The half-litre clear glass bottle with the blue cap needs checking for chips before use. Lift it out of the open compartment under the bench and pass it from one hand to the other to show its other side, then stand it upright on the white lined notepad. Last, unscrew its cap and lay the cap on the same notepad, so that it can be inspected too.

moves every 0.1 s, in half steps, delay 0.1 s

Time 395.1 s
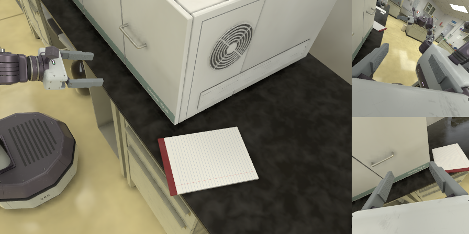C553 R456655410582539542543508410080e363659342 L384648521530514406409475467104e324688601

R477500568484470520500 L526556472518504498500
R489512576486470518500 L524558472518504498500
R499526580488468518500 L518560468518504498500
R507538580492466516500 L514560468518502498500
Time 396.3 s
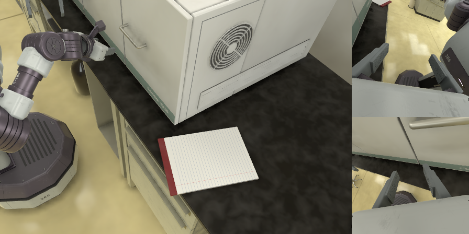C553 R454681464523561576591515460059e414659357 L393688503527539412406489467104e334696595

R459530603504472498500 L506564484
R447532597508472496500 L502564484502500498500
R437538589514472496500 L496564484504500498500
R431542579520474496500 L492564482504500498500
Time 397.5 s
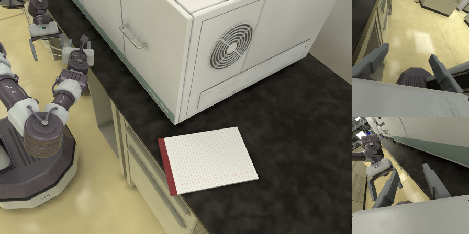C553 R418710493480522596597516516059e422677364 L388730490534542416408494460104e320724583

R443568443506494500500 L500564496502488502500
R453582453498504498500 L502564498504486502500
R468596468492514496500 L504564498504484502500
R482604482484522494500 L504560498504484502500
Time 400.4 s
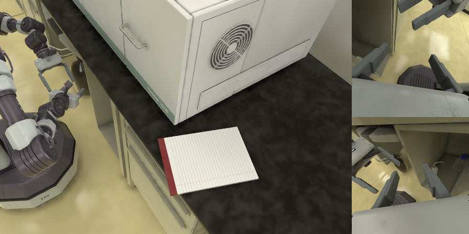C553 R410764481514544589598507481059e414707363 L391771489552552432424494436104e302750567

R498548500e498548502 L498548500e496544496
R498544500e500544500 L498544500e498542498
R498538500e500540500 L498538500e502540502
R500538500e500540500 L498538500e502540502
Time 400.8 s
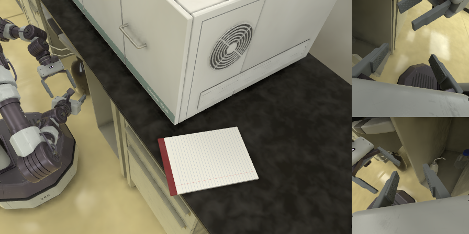C553 R410774481514543589598507481059e413717363 L391781489552551432424493436104e302759567

R498540500e500542500 L500540502e502542500
R498540500e500542500 L500540502e502542500
R498542500e500542500 L498542500e500542500
R498540500e502542500 L498540500e500542500
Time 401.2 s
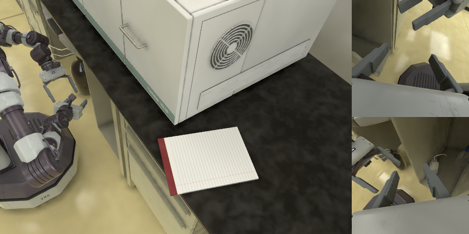C553 R410783481514543589598507481059e413725363 L392790489552552432424494436104e302768567

R498542500e500544500 L498542500e500542500
R500540500e500542500 L498540500e502542500
R498540500e502542500 L498540500e502542502
R498540500e502544500 L498542500e500544500
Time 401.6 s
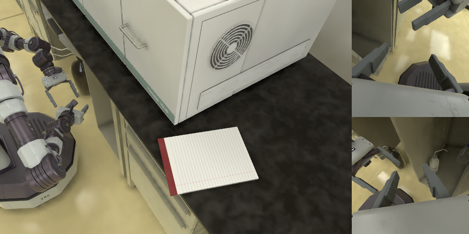C553 R410792481514543589598507481059e413735363 L391799489552552432424494436104e302777567

R498544500e500546500 L500544500e500544500
R500542500e500544500 L500542500e502544500
R500542500e500544500 L500542500e500542500
R498540500e500542500 L498540500e500542500
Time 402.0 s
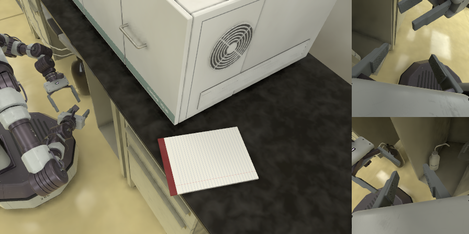C553 R411801481514543589598507481059e413744363 L391808489552551432424494436104e302787567

R498540500e500544500 L498540500e500542500
R498540500e502542500 L498540500e500542500
R498542500e502542502 L498542500e500542500
R498540500e500542500 L498540500e500542500
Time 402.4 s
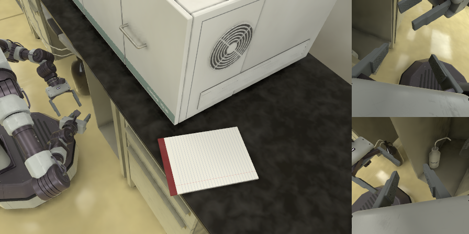C553 R410810481514543589598507481059e413753363 L391817489552551432424494436104e302796567

R500538500e500542500 L500538500e502542502
R500540500e500542500 L500540500e502542500
R498542500e500542500 L498542500e500542500
R498540500e500542500 L498540500e500542500
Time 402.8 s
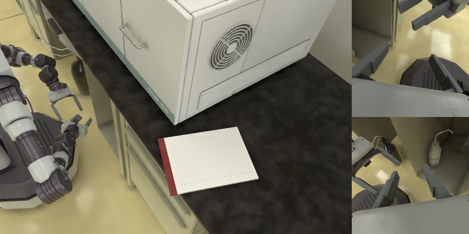C553 R410819481514543589598507481059e413762363 L391826489552552432424494436104e302804567

R498540500e500544500 L498542500e500542500
R500540500e502542500 L500540500e502542502
R500534500e502538500 L500534500e504540504
R500524500e504532500 L500526502e506536504
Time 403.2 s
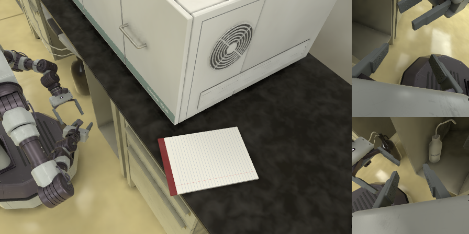C553 R410828481514543589598507481059e414770363 L391835489553551432424494436104e302813567

R498516500e502522500 L498518502e504524502
R498508502 L498508500e500512500
Le500502500
R498502500
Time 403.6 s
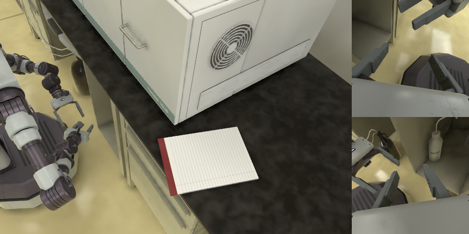C553 R410831482514543589598507481059e414773363 L391838489552552432424494436104e303817567

hold
hold
hold
R532506516498514496500
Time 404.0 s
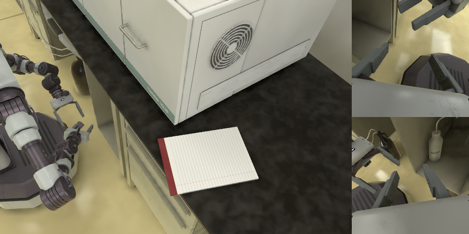C553 R410831481514543589598507481059e414773363 L391838489552552432424494436104e303817568

R566512531494530492500
R582512537494536492500
R582510535494538494500
R584508533496538494500
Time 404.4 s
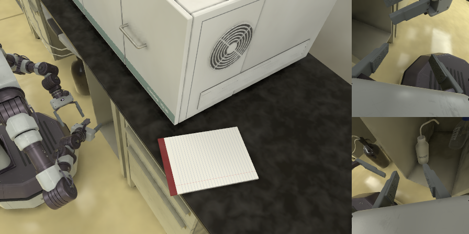C553 R426834488536546581591501459059e412788369 L391838489552552432424494436104e303817568

R586506533496538494500
R590504531496540494500
R592504529498540494500e485578578
R596502527498540496500e491570584
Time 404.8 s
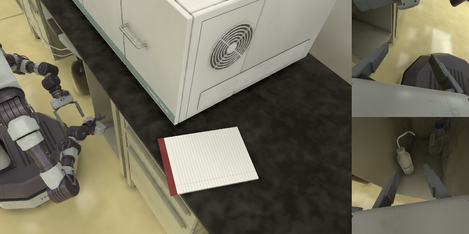C553 R445836495559545567576497435059e409804383 L391838489552552432424494436104e303817567

R602500527498540496500
R606498527498538498500
R608496525500538500500
R608488525500536502500
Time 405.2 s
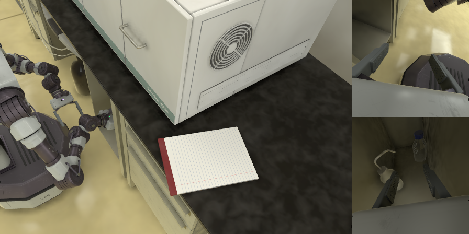C553 R467836501575545548556495417059e409815403 L391838489552552432424494436104e303817567

R604484529498534506500e553494599
R602480535494532510500e579466595
R599480541492528514500e571460593
R593490547492524518500e533482602
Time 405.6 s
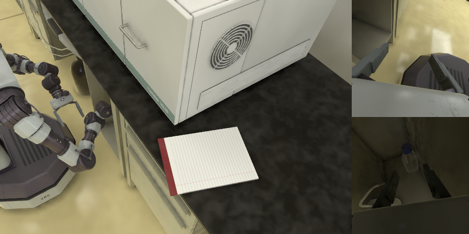C553 R489833508581552528536495407059e422811423 L391838489552552432424494436104e303817567

R585506551496518518500e501500612
R579528553500512516500
R571540549506508510500
R542530531
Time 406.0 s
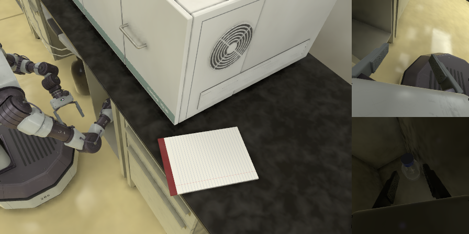C553 R507838519577561519525498403059e422810445 L391838489552552432424494436104e303817567

hold
R500500500
hold
R502502498
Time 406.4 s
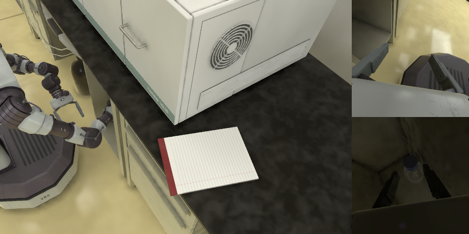C553 R508839521577560520525499403059e422809447 L391838489552551432424494436104e303817567

R514506502
R526512506
R532514508500500498500
R530518508498500498500
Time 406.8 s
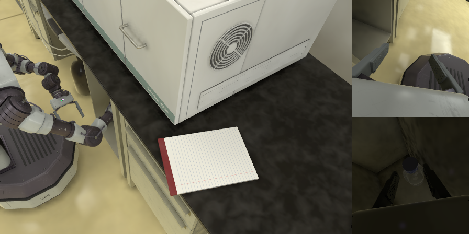C553 R513842522577560520525499403059e422808450 L391838489552551432424494436104e303817567

R530520508
R528520508
R524524508
R522524508502500502500
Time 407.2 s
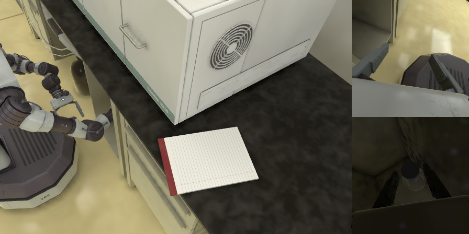C553 R519847524578560519525498403059e424804456 L391838489552552432424494436104e303817567

R512516504
hold
hold
R500498500500498500460
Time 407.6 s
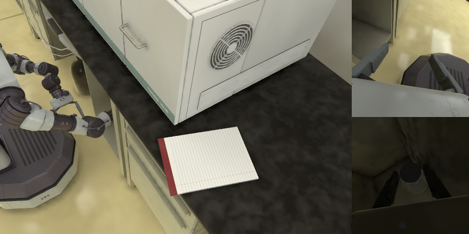C553 R521849524577561519525499403059e424803458 L391838489552551432424494436104e303817567

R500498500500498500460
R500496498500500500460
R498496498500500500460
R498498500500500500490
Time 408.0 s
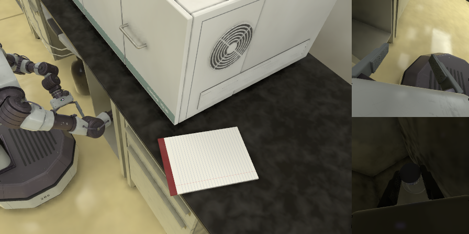C553 R521849524577561520526499403046e424803458 L391838489552551432424494436104e303817567

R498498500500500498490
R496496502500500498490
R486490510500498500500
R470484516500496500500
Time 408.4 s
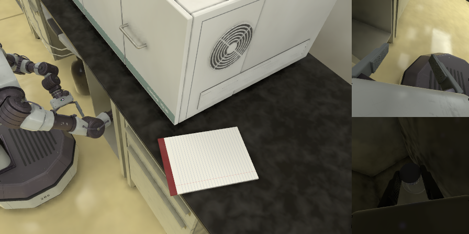C553 R520849525577561520526499404046e424803458 L391838489552551432424493436104e303817567

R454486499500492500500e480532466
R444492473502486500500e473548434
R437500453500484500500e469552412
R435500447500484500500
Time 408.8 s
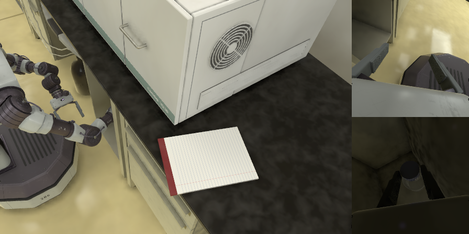C553 R509847521575561527535499406047e419812445 L391838489552551432423494436104e303817567

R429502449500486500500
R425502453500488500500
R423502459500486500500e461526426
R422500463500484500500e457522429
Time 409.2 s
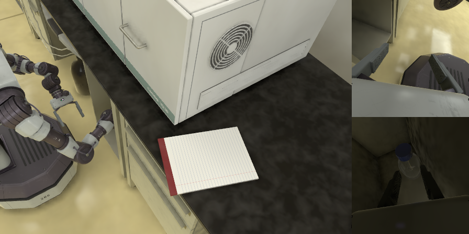C553 R493847512572560535544499410040e412819427 L391838489552551432424494436104e303817567

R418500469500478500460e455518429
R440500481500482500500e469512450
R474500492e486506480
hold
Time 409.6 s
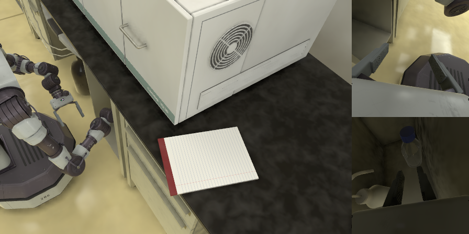C553 R481847507568560542553499415023e405821417 L391838489552551432424494436104e303817567

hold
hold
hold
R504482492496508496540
